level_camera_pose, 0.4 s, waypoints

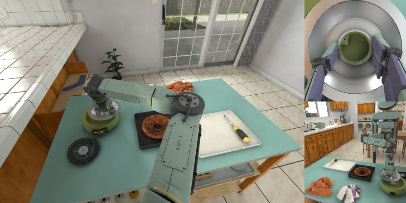R -262 522 557, -15 90 41, 93 -1 36, 53. Base. Head -22 40. Camera 642, 0 64 77, 100 0 0
R435630389485590541593499536053 B500500500 E500500

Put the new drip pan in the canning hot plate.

R424634391481589541590500543044
